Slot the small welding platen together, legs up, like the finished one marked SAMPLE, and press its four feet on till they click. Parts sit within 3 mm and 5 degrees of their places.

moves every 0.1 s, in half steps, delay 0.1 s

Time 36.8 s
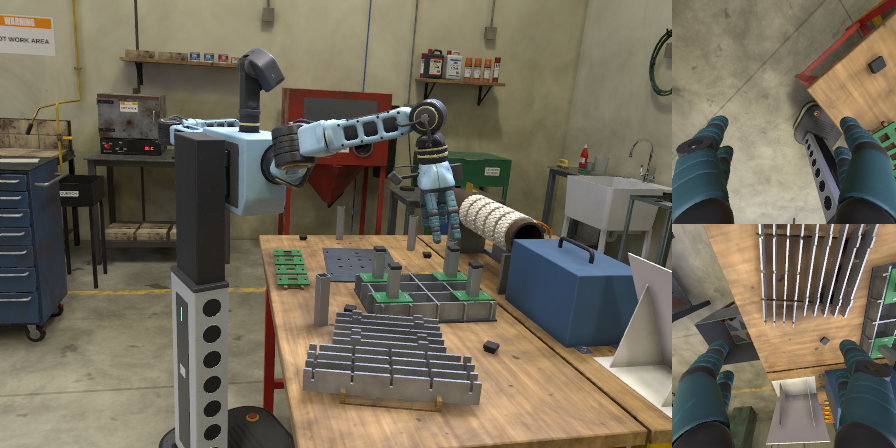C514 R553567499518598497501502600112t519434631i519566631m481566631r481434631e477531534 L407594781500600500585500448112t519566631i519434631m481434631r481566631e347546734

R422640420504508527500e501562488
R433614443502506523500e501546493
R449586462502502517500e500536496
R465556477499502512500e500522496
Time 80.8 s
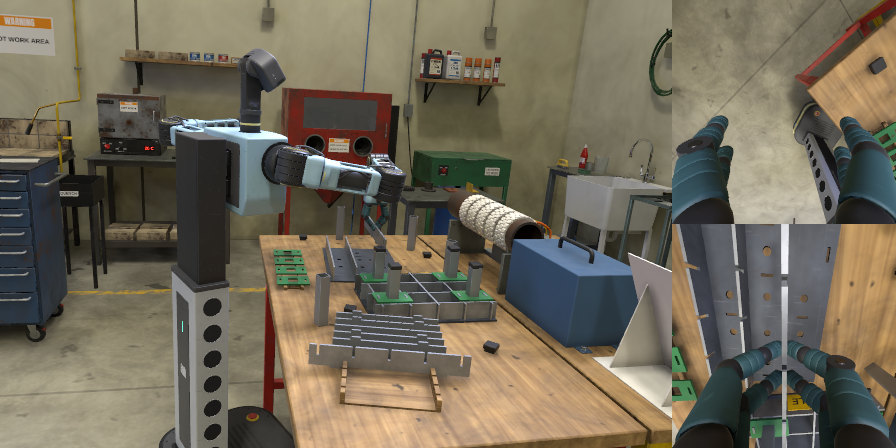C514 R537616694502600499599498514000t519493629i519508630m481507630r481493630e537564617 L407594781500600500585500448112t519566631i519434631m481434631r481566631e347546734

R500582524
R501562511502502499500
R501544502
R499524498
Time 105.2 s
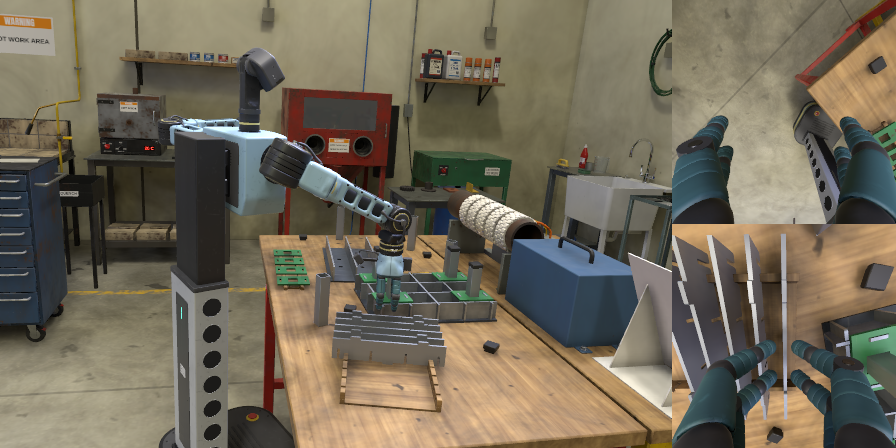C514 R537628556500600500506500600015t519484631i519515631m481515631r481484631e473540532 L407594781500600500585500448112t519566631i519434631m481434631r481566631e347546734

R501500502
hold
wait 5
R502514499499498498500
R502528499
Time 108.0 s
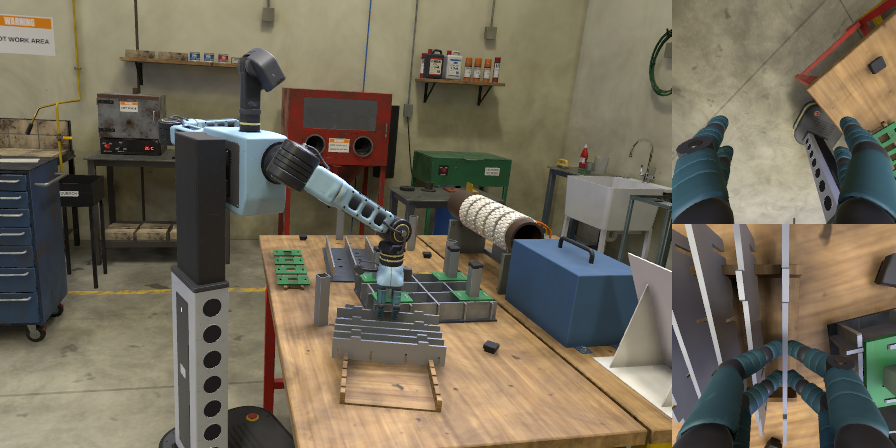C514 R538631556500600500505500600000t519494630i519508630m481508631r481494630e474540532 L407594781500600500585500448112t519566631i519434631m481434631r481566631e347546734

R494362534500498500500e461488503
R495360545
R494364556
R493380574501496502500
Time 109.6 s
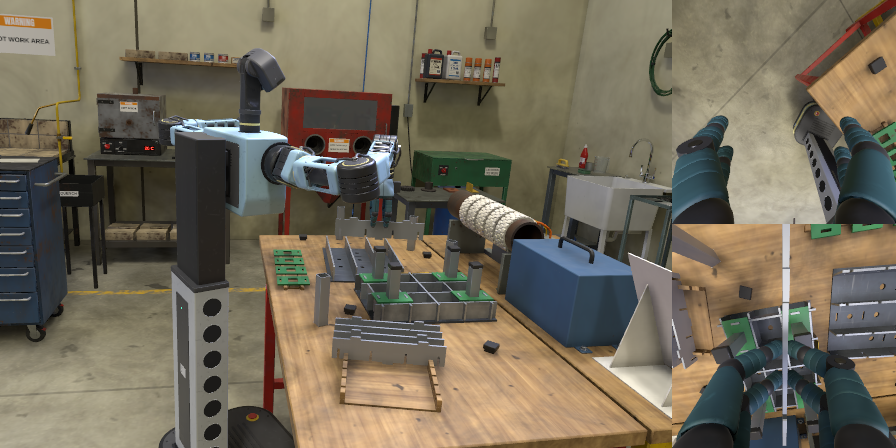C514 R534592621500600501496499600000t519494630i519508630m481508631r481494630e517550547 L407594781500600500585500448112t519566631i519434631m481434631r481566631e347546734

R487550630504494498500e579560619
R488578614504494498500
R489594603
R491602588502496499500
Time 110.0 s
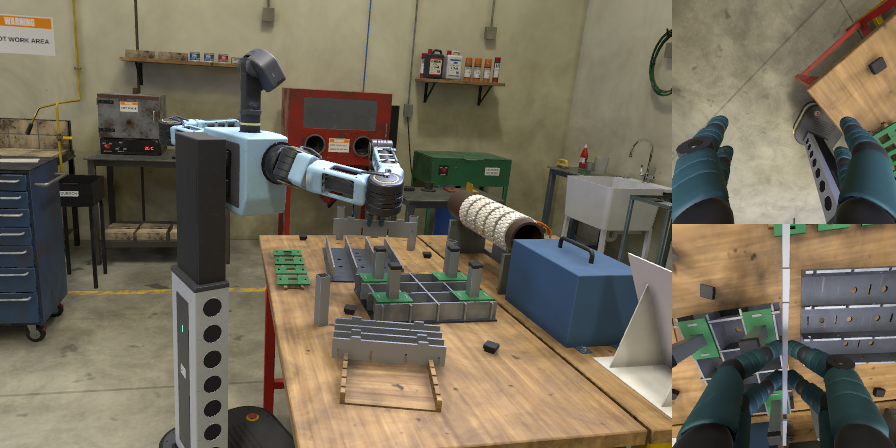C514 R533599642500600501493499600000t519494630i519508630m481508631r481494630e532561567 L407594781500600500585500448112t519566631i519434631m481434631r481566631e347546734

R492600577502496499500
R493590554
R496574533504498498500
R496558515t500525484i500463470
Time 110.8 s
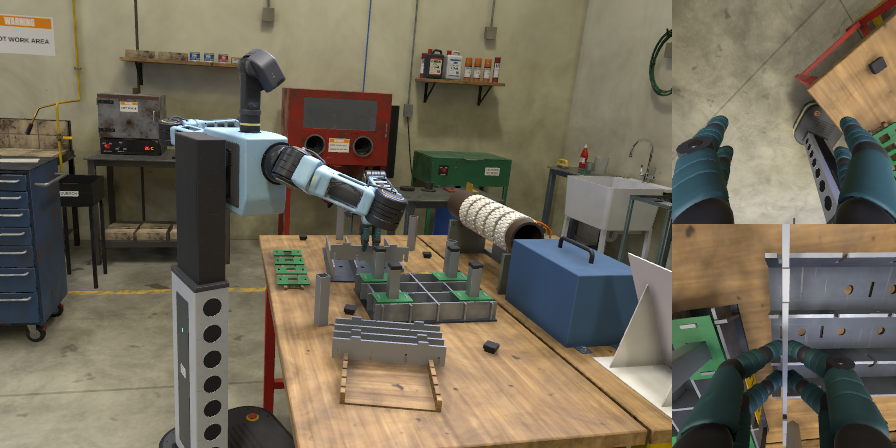C514 R532624658500600502491498600000t519494630i519508630m481508631r481494630e535573581 L407594781500600500585500448112t519566631i519434631m481434631r481566631e347546734

hold
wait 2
R498496496
R497496495
hold
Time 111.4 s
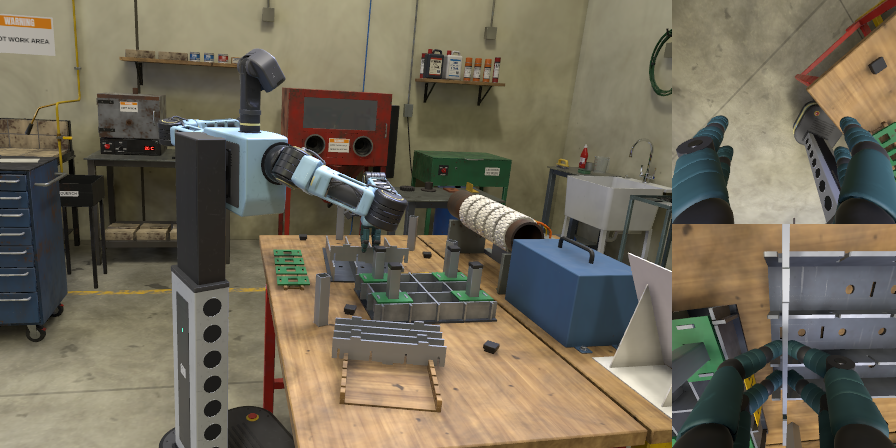C514 R532624658500600502490498600000t519494630i519508630m481508631r481494630e534573581 L407594781500600500585500448112t519566631i519434631m481434631r481566631e347546734

hold
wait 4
R497500495500498500500
R497502493
R497506493
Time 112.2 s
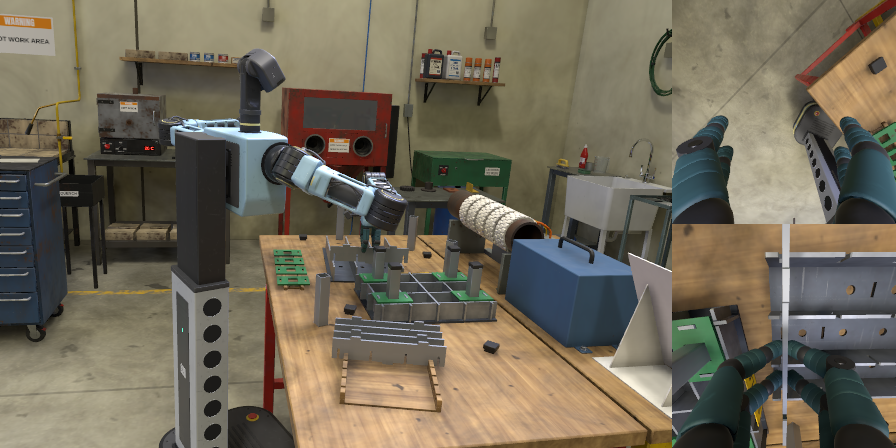C514 R531624658500600502490498600000t519494630i519508630m481508631r481494630e534573580 L407594781500600500585500448112t519566631i519434631m481434631r481566631e347546734

R497508495
R498512496
R498514496
R499520498
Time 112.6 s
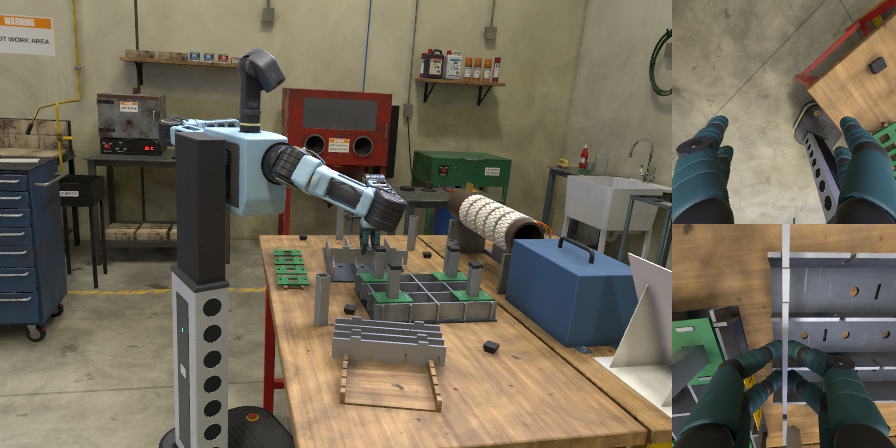C514 R531626657500600502490498599000t519494630i519508630m481508631r481494630e534574580 L407594781500600500585500448112t519566631i519434631m481434631r481566631e347546734

R499524498
R499528498
R499528498t499524485i500462469m500462469
R498526496
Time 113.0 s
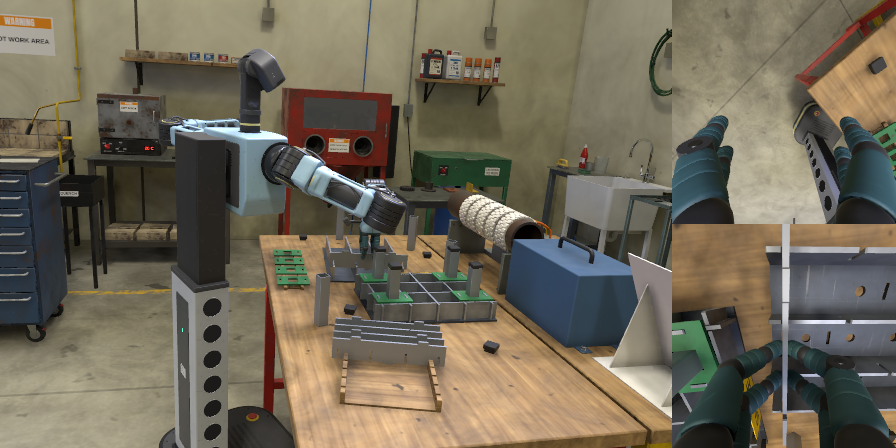C514 R531630658500600502490498599000t519494630i519508630m481508631r481494630e534575580 L407594781500600500585500448112t519566631i519434631m481434631r481566631e347546734

R498526496
R498524496
R498524496
R498522496
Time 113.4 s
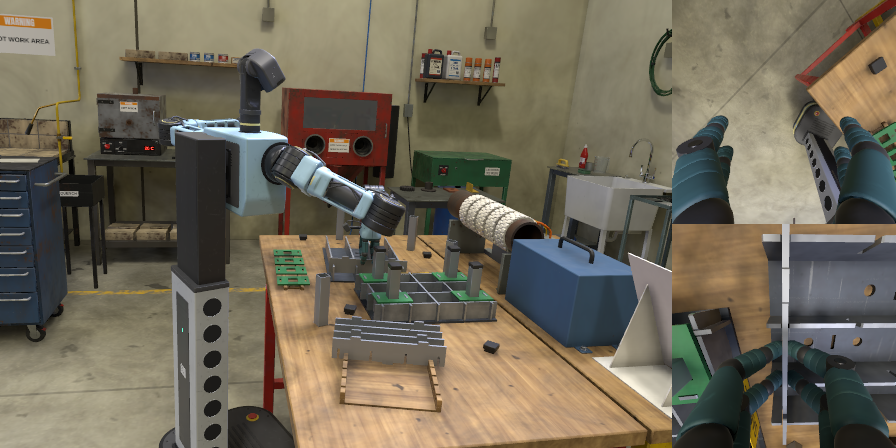C514 R531635658500600502490498599000t518494630i519508630m481508630r481494630e533577580 L407594781500600500585500448112t519566631i519434631m481434631r481566631e347546734

R498518496
R498512496
R498508496
R498504496
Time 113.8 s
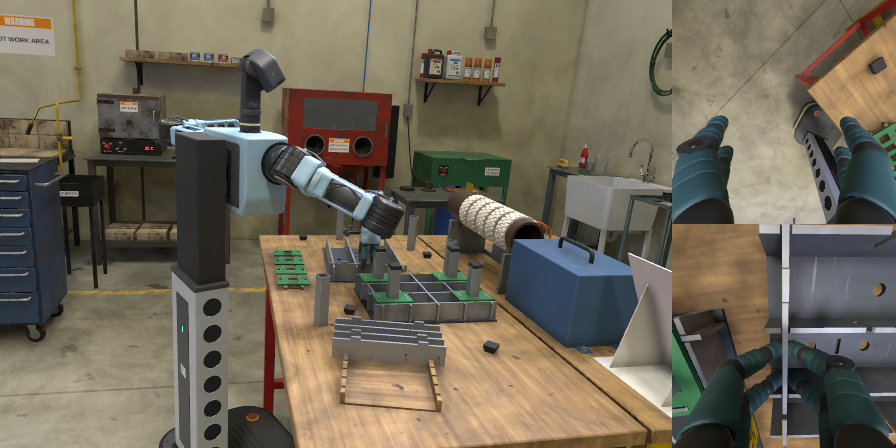C514 R531639658500600502490498599000t518494630i519508630m481508630r481494630e532578580 L407594781500600500585500448112t519566631i519434631m481434631r481566631e347546734

hold
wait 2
R501500497t500513493i500478487m500478487r500521488
R501498497t500501500i500501500m500501500r500501500
Rt500498500i500502500m500502500r500498500
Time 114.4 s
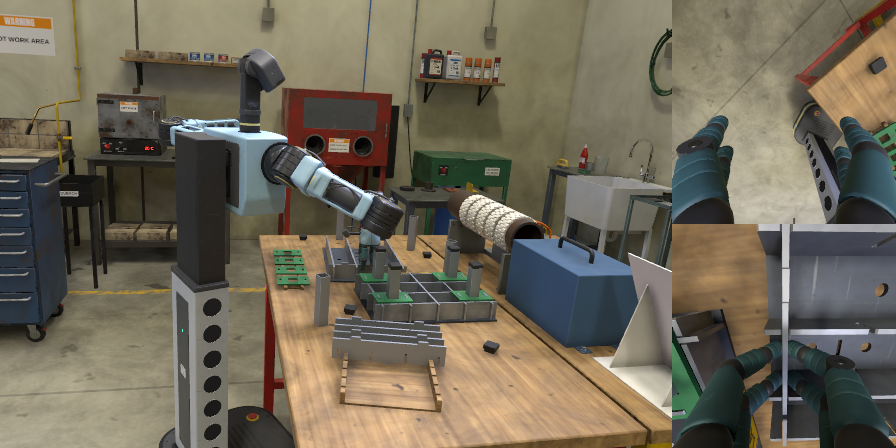C514 R531639658500600502490498599000t518494630i519509630m481508631r481493630e532578580 L407594781500600500585500448112t519566631i519434631m481434631r481566631e347546734

R499496498t500496500i500504500m500504500r500496500
R499484498t500493500i500505500m500505500r500493500
R499466498t500492500i500506500m500506500r500493500
R499438494t500495500i500503500m500503500r500495500
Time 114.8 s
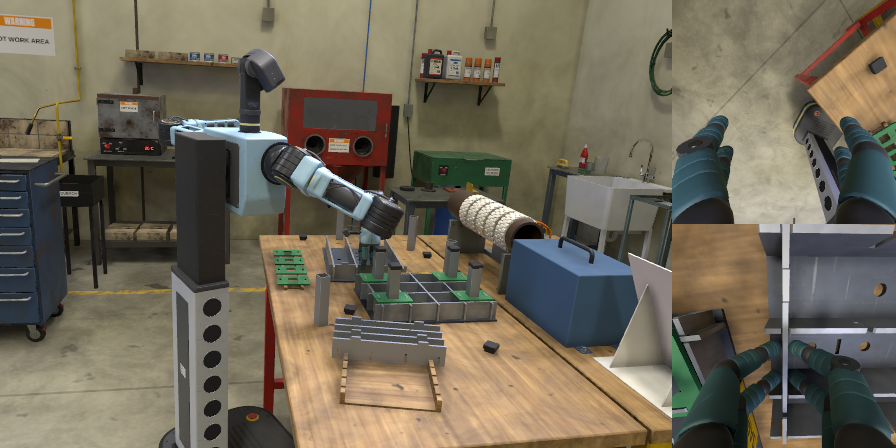C514 R531637658500600502490498599012t518487631i519515631m481514631r481487631e533578580 L407594781500600500585500448112t519566631i519434631m481434631r481566631e347546734

R499412489e511464490
R500390473
R503380454500502500500
R504380434
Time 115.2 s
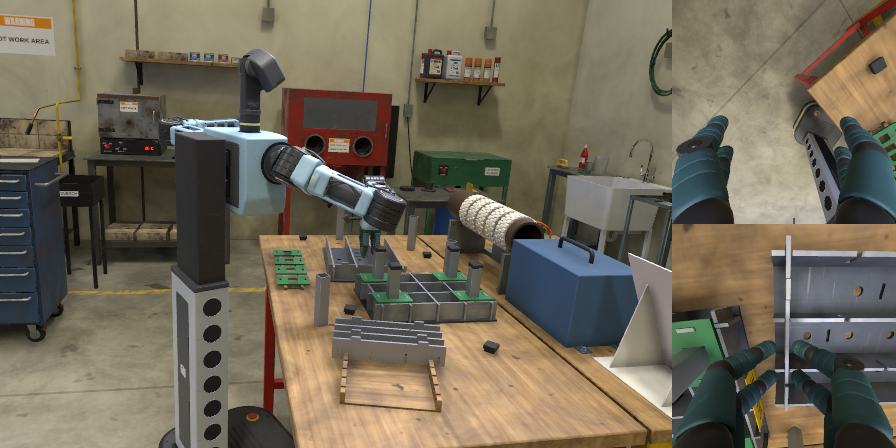C514 R531622655501600503490497599015t518485631i519516631m481516631r481485631e534571576 L407594781500600500585500448112t519566631i519434631m481434631r481566631e347546734

R505386418498504501500
R503400401
R505416386496504502500
R506442373498504501500
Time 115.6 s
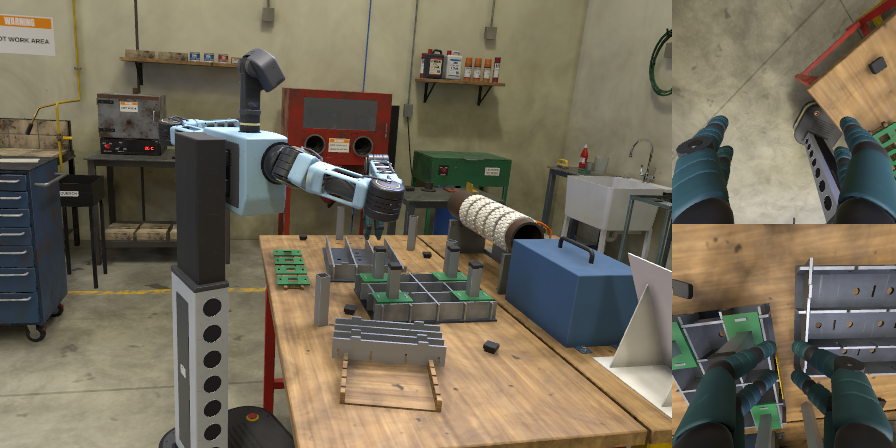C514 R532606643501600503491497600015t518485631i519516631m481516631r481485631e532564567 L407594781500600500585500448112t519566631i519434631m481434631r481566631e347546734

R508466363498506501500
R507484357498506501500
R508492354496506502500
R508496354496506502500e360420416
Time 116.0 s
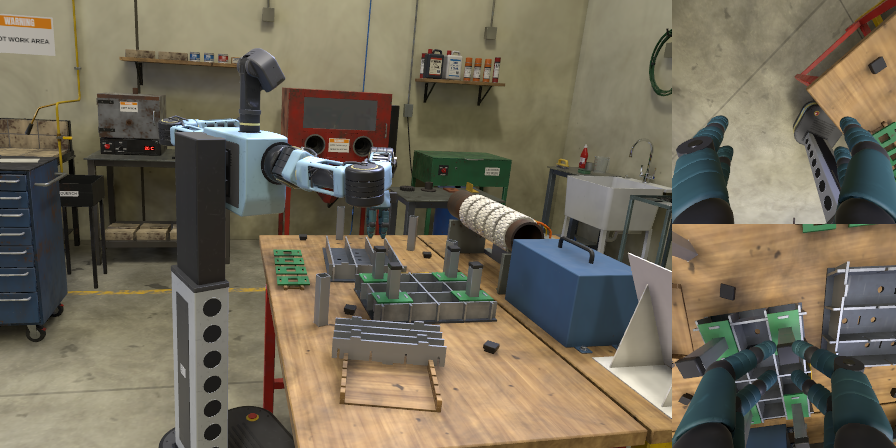C514 R533601621501600503494497600015t518485631i519516631m481516631r481485631e518552548 L407594781500600500585500448112t519566631i519434631m481434631r481566631e347546734

R507498357496506502500
R507500357498506501500
R506502355498506501500
R508506354498506501500
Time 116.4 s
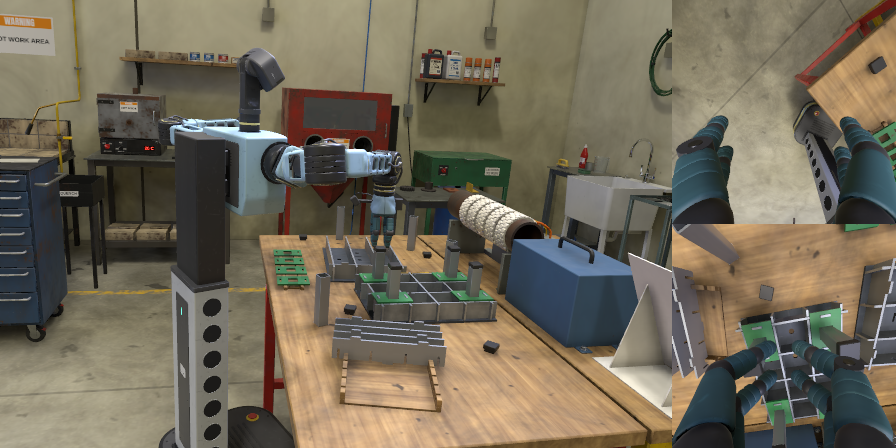C514 R535601599500600502497498600015t518485631i519516631m481516631r481485631e494539536 L407594781500600500585500448112t519566631i519434631m481434631r481566631e347546734

R507512357497506499500
R508530363497506499500e412486496
R508548368497506499500
R508564374496506502500
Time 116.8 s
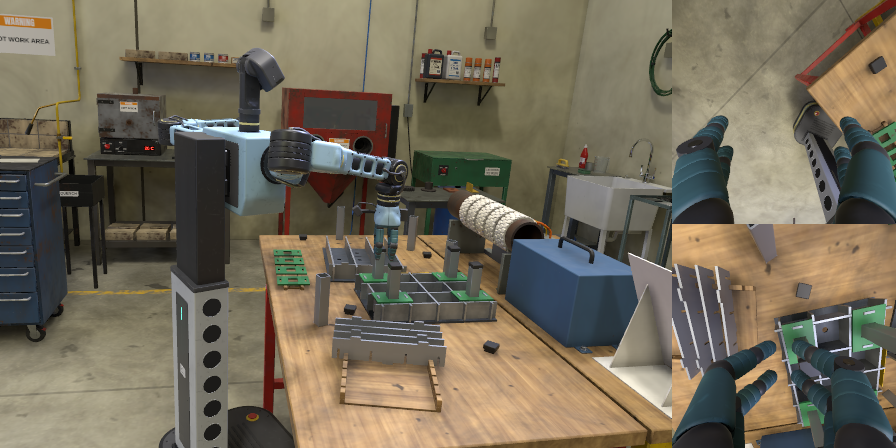C514 R536603576500600502500498600015t518485631i519516631m481516631r481485631e475534533 L407594781500600500585500448112t519566631i519434631m481434631r481566631e347546734

R507574377496506502500
R506576384
R505576395497504499500
R505572418
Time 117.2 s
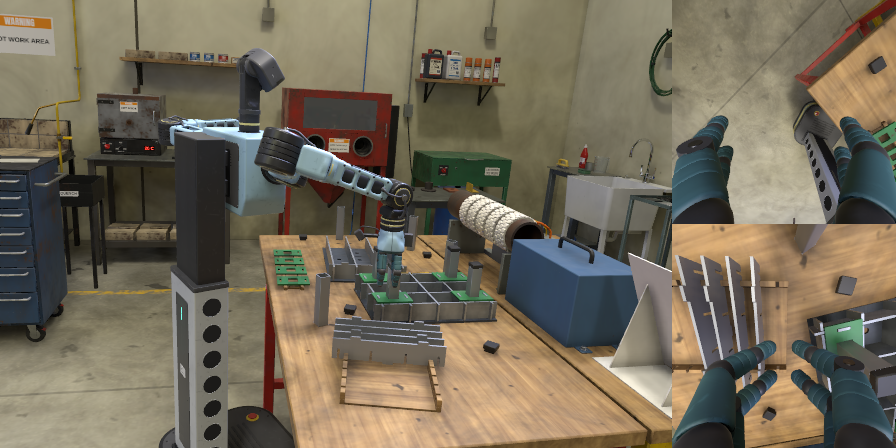C514 R537616555499600502503498600015t518485631i519516631m481516631r481485631e469534533 L407594781500600500585500448112t519566631i519434631m481434631r481566631e347546734

R504566443
R502556468
R501544484
R499528494
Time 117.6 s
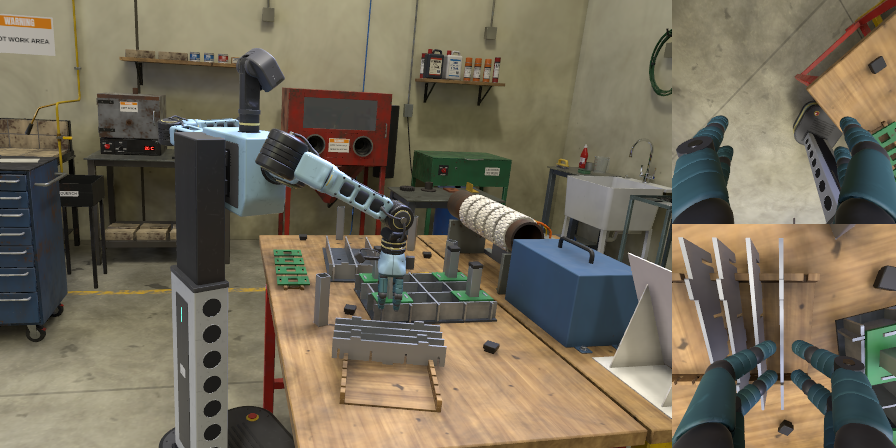C514 R537626547500600501504499600015t518485631i519516631m481516631r481485631e471535533 L407594781500600500585500448112t519566631i519434631m481434631r481566631e347546734

hold
hold
R500500500
hold
hold
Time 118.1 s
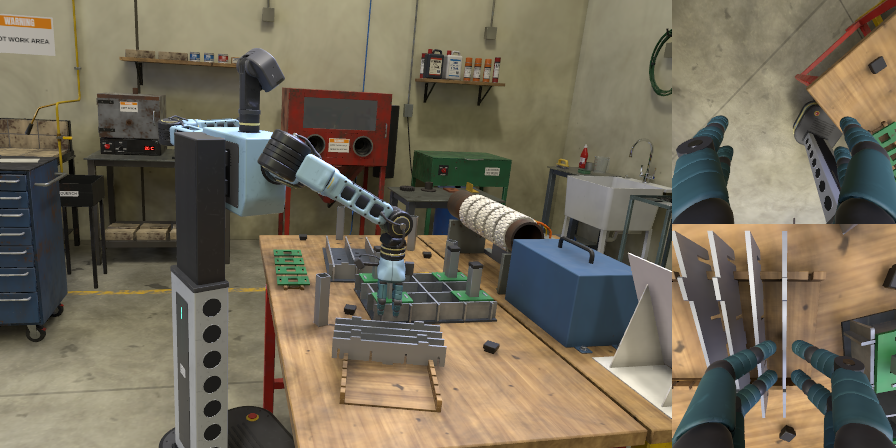C514 R537628547500600501504499600015t518485631i519516631m481516631r481485631e472536533 L407594781500600500585500448112t519566631i519434631m481434631r481566631e347546734

hold
hold
R501500502
hold
R503500501
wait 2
R500500500
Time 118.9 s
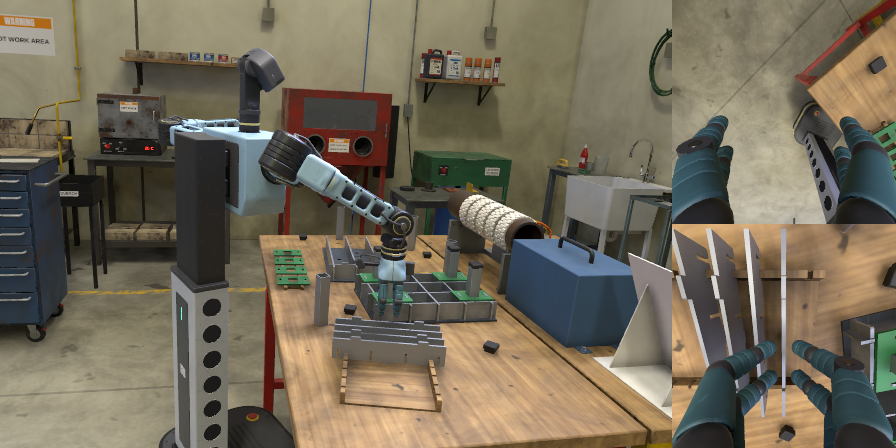C514 R538628547500600501504499600015t518485631i519516631m481516631r481485631e473536533 L407594781500600500585500448112t519566631i519434631m481434631r481566631e347546734

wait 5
R498514501498502501500
R498530501
R498540501e516514497
R500544500t500504500i500496500m500495500r500504500
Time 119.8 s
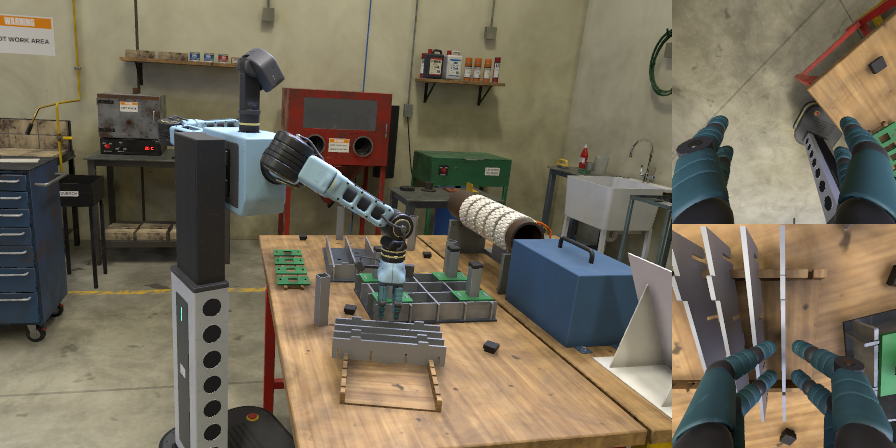C514 R538630547500600500505500600015t518485631i519516631m481516631r481485631e474536533 L407594781500600500585500448112t519566631i519434631m481434631r481566631e347546734

R500540500
R500536500i500496500m500495500r500504500
R497524499t500504500i500496500m500495500r500504500
Rt500504500i500496500m500495500r500504500
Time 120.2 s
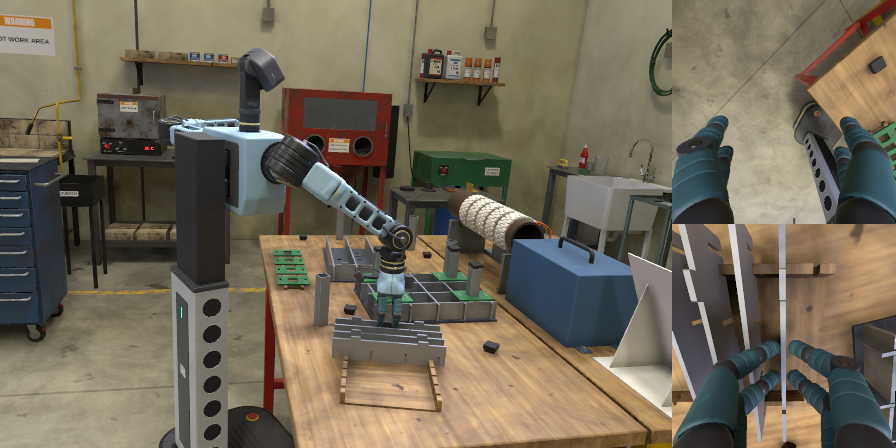C514 R538637547500600500505500600007t518488631i519512631m481511631r481488631e477538532 L407594781500600500585500448112t519566631i519434631m481434631r481566631e347546734

Ri500496500m500495500r500504500
R500500500t500499500i500496500m500500499r500504500
Rt500501500i500499500m500498499r500501500
Rt500511495i500484492m500482491r500516492
Rt500521489i500470481m500468480r500530480
Rt500526483i500462470m500461469r500538470
